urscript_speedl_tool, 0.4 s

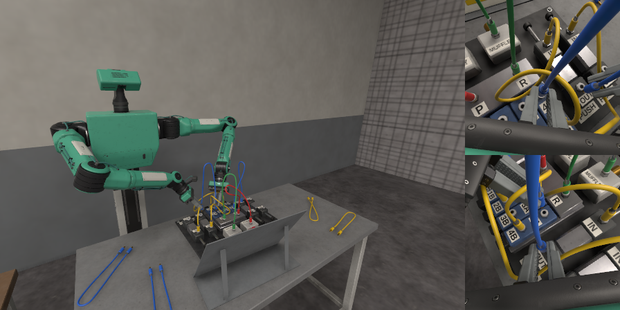R -169 598 1039, 62 78 11, 17 1 -99, 13. L -79 595 1057, -10 78 -62, -99 0 16, 13. Base. Camera 706, 0 29 96, 100 -1 0

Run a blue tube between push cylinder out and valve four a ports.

speedl(in_tool([0.000, -0.001, -0.001, 0.00, 0.00, 0.00]), a=5) # right
rq_move(255) # right
speedl(in_tool([0.000, 0.001, -0.001, 0.00, 0.00, 0.00]), a=5) # left
rq_move(255) # left
set_base([0.000, 0.000, 0.000])
